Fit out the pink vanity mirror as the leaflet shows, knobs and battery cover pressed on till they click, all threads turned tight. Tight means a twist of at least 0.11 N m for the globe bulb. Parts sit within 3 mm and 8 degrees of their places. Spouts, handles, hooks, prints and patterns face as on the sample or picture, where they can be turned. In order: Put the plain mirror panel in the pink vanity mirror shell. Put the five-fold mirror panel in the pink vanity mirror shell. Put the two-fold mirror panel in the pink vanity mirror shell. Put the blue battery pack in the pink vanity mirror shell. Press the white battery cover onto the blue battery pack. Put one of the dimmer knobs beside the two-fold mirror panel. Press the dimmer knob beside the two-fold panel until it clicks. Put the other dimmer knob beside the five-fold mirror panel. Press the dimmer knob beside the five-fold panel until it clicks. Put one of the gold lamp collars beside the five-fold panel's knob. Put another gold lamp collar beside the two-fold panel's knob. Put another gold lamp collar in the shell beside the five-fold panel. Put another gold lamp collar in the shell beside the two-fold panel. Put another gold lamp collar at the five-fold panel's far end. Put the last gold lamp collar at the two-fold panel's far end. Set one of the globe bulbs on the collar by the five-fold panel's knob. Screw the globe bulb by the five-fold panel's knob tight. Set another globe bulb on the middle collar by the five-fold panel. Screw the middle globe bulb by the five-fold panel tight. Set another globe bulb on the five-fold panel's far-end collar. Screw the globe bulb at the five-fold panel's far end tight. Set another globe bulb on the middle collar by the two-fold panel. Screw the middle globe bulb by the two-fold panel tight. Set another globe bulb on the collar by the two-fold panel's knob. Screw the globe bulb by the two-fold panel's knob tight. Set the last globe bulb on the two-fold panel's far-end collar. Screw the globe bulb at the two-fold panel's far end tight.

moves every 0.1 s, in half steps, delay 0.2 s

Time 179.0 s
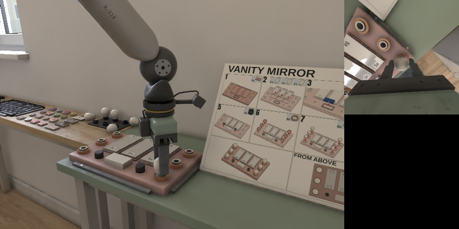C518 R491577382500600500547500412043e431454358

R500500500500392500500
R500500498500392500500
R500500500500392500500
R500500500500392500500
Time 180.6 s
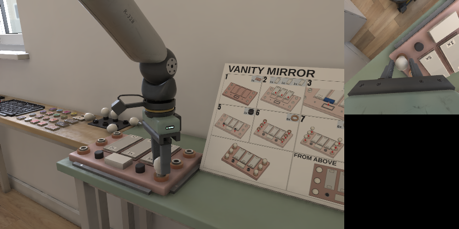C518 R491576382500600500443500582043e444461329

R500500502500500500500
hold
R500500500500500500493
hold
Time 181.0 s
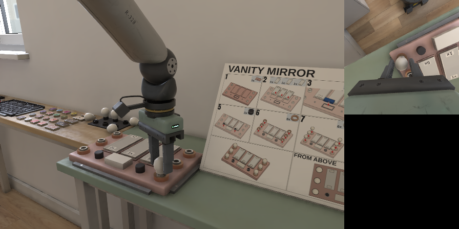C518 R491576382500600500440500580043e444461329

R500500500500500500493
hold
R500500500500500500493
hold
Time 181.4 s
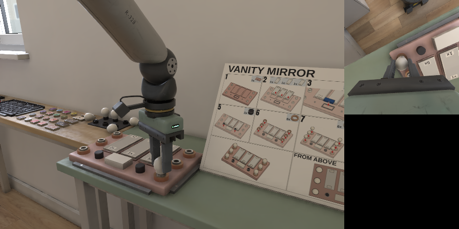C518 R491576382500600500440500580033e444461329

R500500500500520500493
R500502500500552500500
R500502500500580500500e488484531
R498502500500598500500
R498502500500608500500
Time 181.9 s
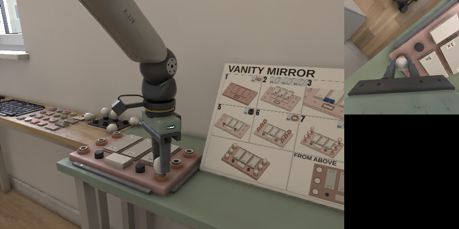C518 R491576382500600500472500596033e442459332

R500502500502608500500
R500502500502608500500
R500502500500608500500
R500502500500608500500
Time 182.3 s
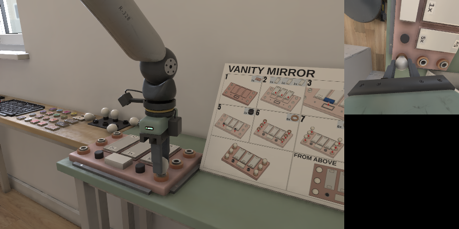C518 R491577382500600500551500586033e439457340

R500502500500610500500
R500502500500610500500
R500502500500608500500
R500502500500608500500
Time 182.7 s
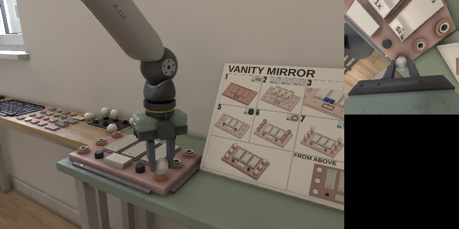C518 R491577381500600500598500520033e436455347

R500502500500608500500
R500502500498608500500
R500502500498608500500e482500542
R500502500500608500500
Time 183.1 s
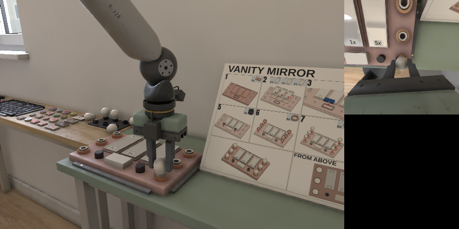C518 R491577382500600500581500441033e433454355

R500502500500610500500
R500502500500610500500
R500502500500608500500
R500502500500608500500
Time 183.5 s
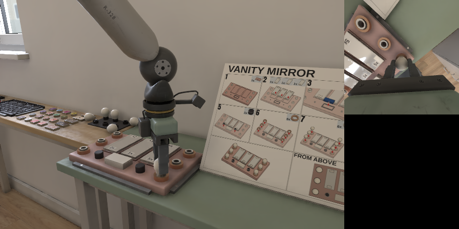C518 R491577382500600500511500401033e429454363

R500502500500608500500
R500502500500608500500
R500502500500608500500
R500502500500608500500
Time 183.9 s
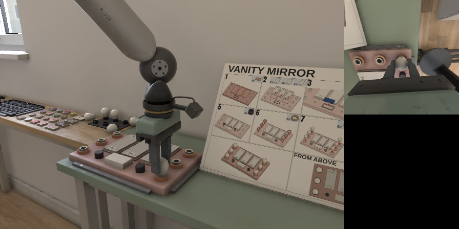C518 R491577382500600500434500425033e426456370

R500502500500608502500
R500502500500608502500e484518544
R500502500500610500500
R500502500500610500500
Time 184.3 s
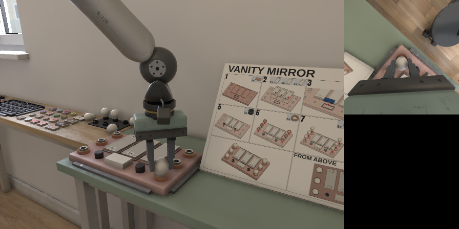C518 R491577382500600500400500497033e423459379

R500502500500608502500
R500502500500602502500
R500502500500592500500
R500502500500568500500
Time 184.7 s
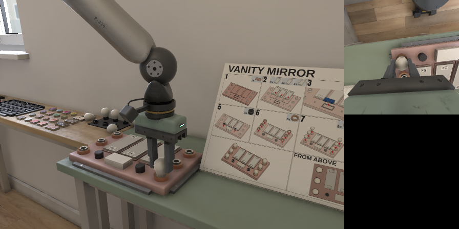C518 R491577382500600500429500570033e420463387

R498502500500534500500
hold
hold
R500502500500504502511
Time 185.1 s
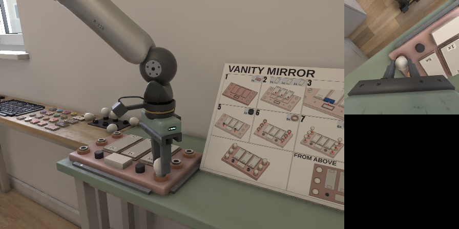C518 R491577382501600500453500588033e419464390

hold
hold
hold
R500496500
